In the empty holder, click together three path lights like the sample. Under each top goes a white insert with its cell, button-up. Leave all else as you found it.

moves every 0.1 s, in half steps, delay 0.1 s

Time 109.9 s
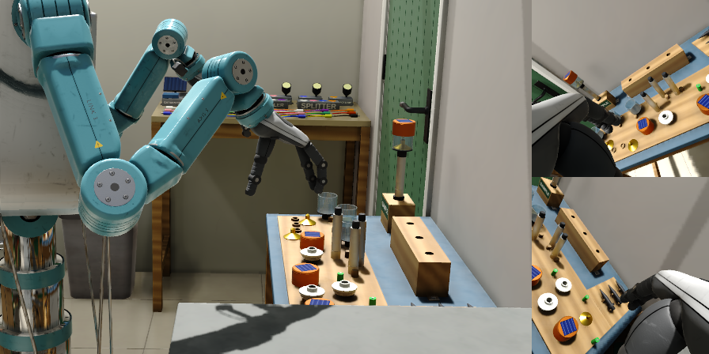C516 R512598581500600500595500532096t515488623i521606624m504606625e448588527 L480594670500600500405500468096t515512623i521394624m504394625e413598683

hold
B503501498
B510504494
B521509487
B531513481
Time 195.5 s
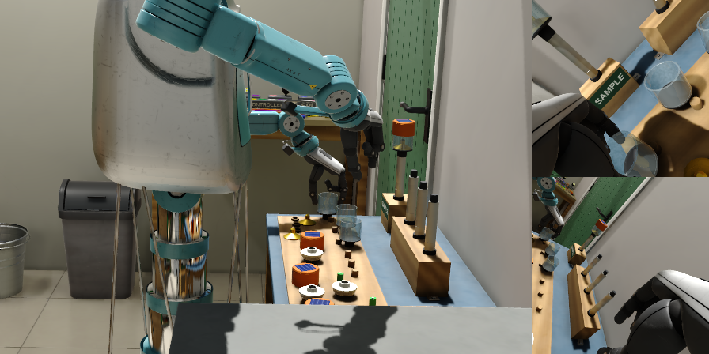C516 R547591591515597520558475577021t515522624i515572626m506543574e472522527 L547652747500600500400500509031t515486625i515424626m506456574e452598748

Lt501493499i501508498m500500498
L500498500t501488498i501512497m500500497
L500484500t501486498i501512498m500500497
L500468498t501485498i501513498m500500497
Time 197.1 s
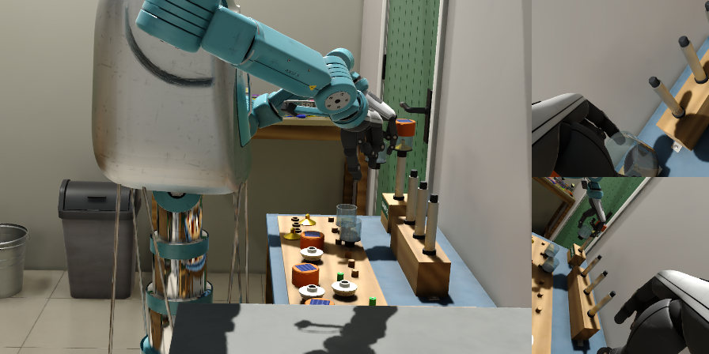C516 R547591591515597521558474577021t515522624i515572626m506543574e472522527 L573609716500600500403500526029t515485624i515425625m506456563e490599742

L555456415500512500500e584464483
L553472411498510500500e576460491
L545486417498508498500e564462497
L537494430498508498500e548470491
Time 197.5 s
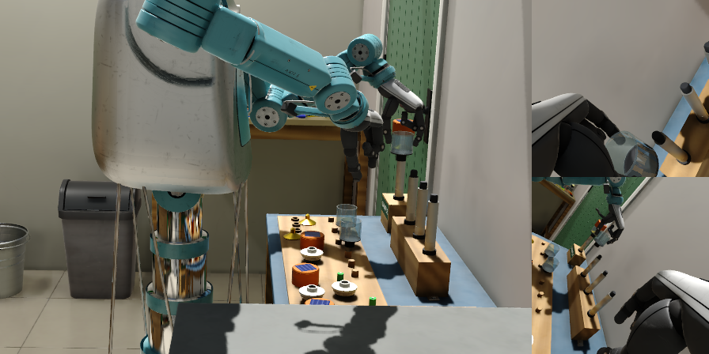C516 R547591591515597521558474577021t515522624i515572626m506543574e472522527 L585601698500600500406500534029t515485624i515425625m506455562e508592737

L523504454e528482490
L512512476e510492498
hold
L500504500500502500500
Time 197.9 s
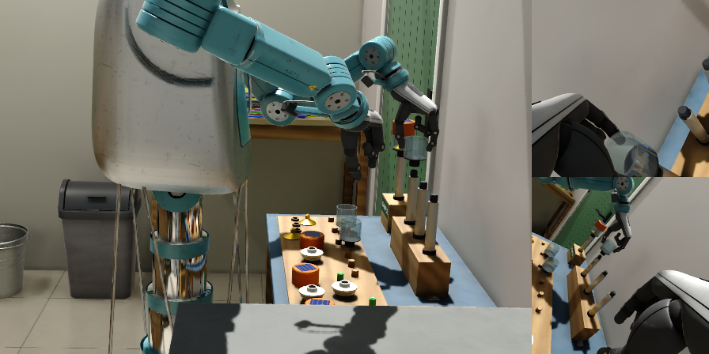C516 R547591591515597521558474577021t515522624i515572626m506543574e472522527 L589602689500600500407500536029t515485624i515425625m506455562e516587736

hold
hold
L500506500
L500510500498500498500
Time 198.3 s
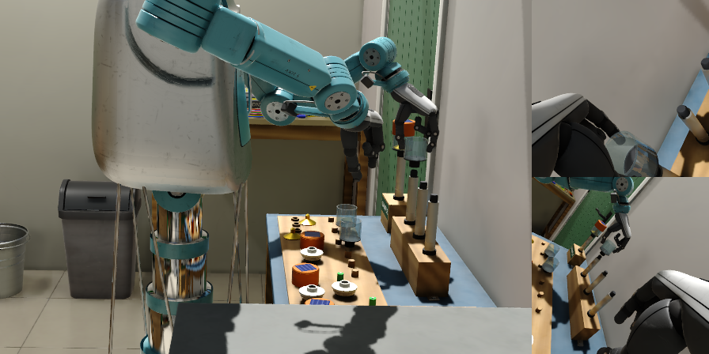C516 R547591591515597521558474577021t515522624i515572626m506543574e472522527 L589602689500600500407500537029t515485624i515425625m506455562e516587736

L500512500
L500512500
L500512500
L500510500
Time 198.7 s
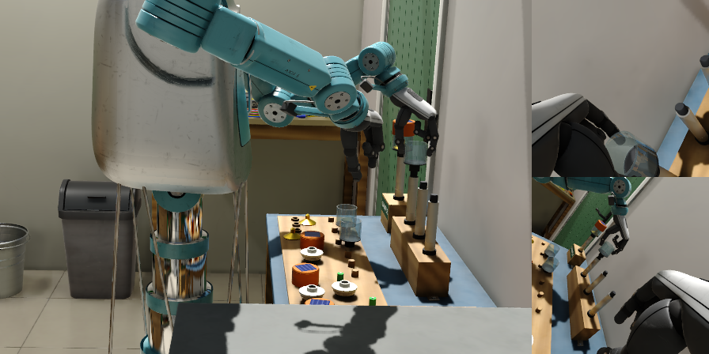C516 R547591591515597521558474577021t515522624i515572626m506543574e472522527 L589605689501600499407501537029t515485624i515425625m506455562e514588737

hold
hold
hold
L500508500t501479496i503521495m500500501
L500514500t501471493i503528492
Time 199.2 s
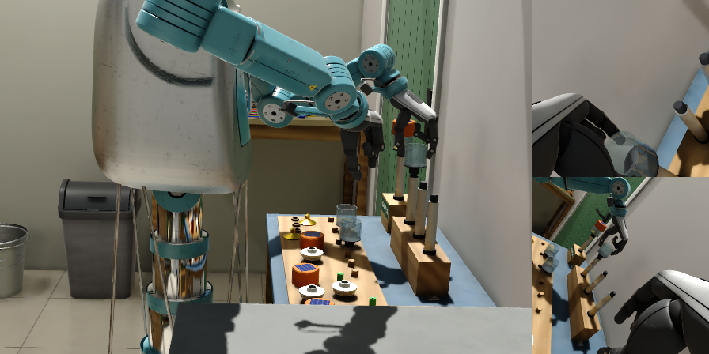C516 R547591591515597521558474577021t515522624i515572626m506543574e472522527 L589606689501600499407501537029t515485624i515426625m506455562e514589737

L500518500i503528492
L498520502t502470493i503529491
L496524502
L496530504
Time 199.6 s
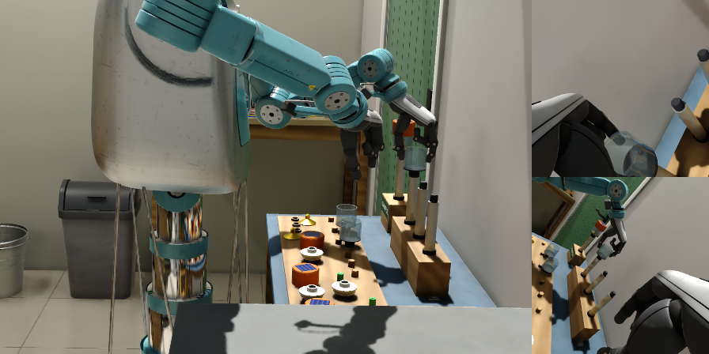C516 R547591591516597521558474577021t515522624i515572626m506543574e472522527 L589608689502600499407502537028t514484624i514426625m506455563e512589737

L498534504
L498532504
L496530504
hold
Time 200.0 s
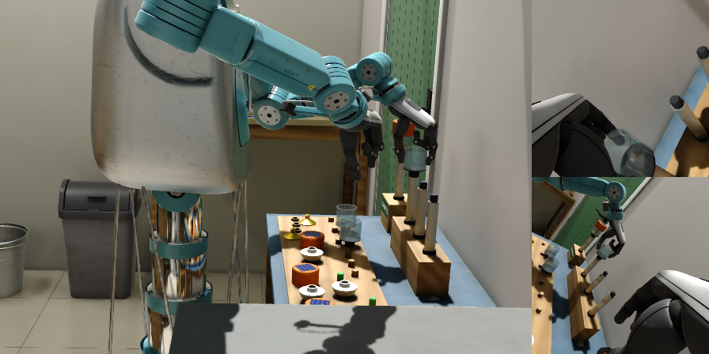C516 R547591591516597521558474577021t515522624i515572626m506543574e472522527 L589610689503600499407503537029t514484624i514426625m506455563e511590737

hold
L496520502
L498512502t503477496i504522495
L500506500t501492499i501508499
L500500500t500501500i499500500
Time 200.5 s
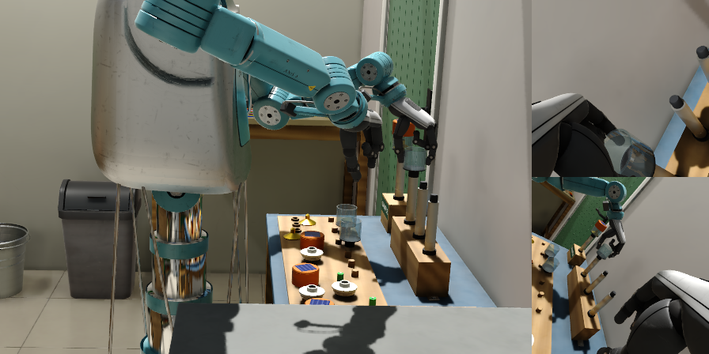C516 R547591591516597521558474577021t515522624i515572626m506543574e472522527 L589610689502600499407502537029t514484624i514426625m506455563e512590737

L500498498t499501500i499499500
L500496498t500501500i500498500
Lt500502500i500498500
Lt500505500i500494500m500500502
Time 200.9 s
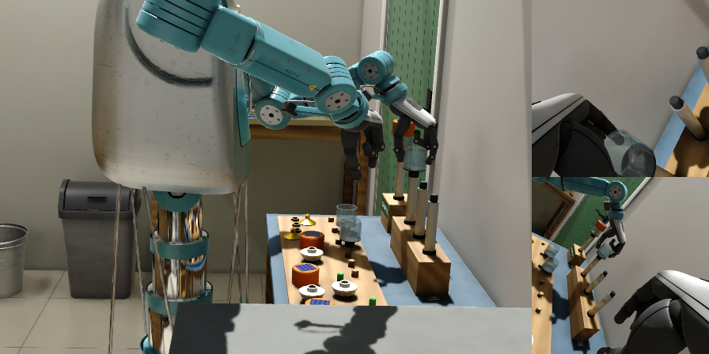C516 R547591591515597521558474577021t515522624i515572626m506543574e472522527 L589609689501600499407501537032t514487624i514424625m506455563e512590737

Lt501508500i501490500m500501505
Lt501505500m500500506
Lm500500506
L500494500m500500506
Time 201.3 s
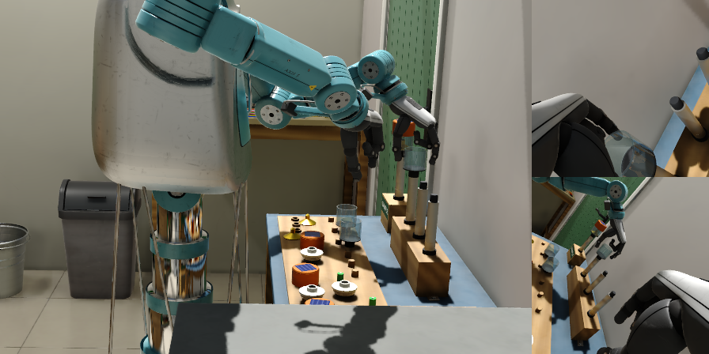C516 R547591591516597521558474577021t515522624i515572626m506543574e472522527 L589609689501600499407501537043t515493624i515415625m506456567e512589737

L500480500m500501505
L500462500
L500446500
L492442510500498502500
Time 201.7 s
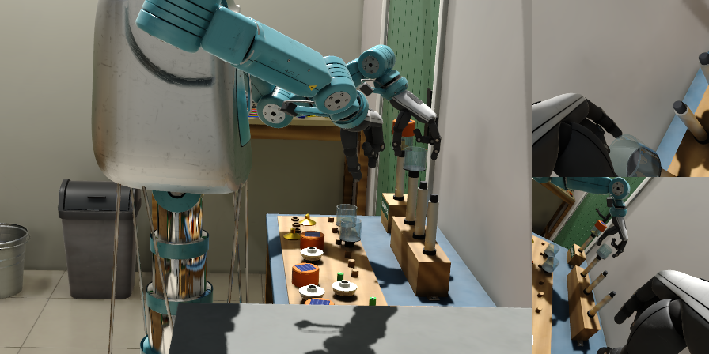C516 R547591591515597521558474577021t515522624i515572626m506543574e472522527 L589605689501600499407501537044t515493624i515414625m506456574e514588737

L472454532500496502500
L451476553500496500500i500499500
L439502567500494500500
L435524569500492502500
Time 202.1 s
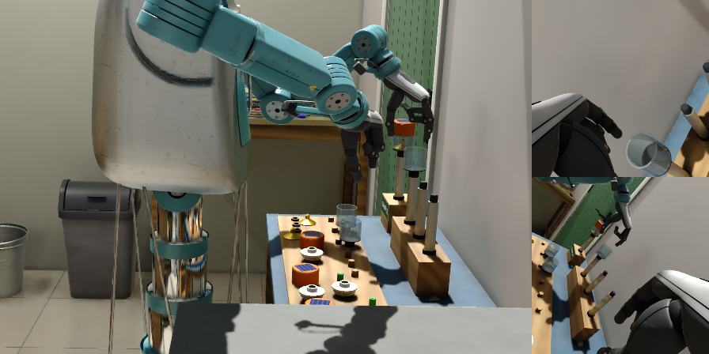C516 R547591591515597521558474577021t515522624i515572626m506543574e472522527 L584595695501600499406501535044t515493624i515413625m506457574e514587741

L437542567502492502500
L441558559502492502500
L449574549500492500500
L460584540500494500500
